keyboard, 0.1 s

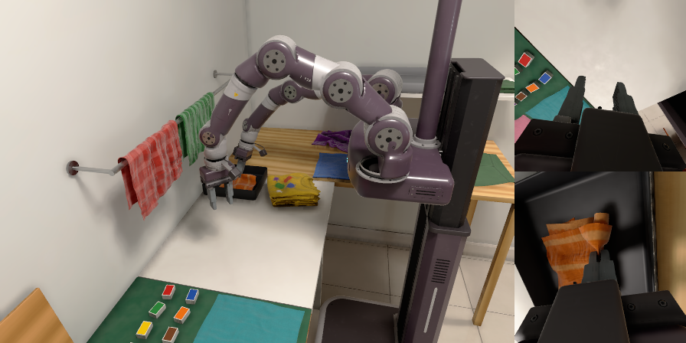R -120 768 1407, -31 94 -17, 27 26 93, 4. L -138 594 917, 1 100 0, 88 -1 48, 43. Base. Camera 1565, -2 48 88, 100 5 0

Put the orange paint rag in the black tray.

R> d1 f2 w2 z2
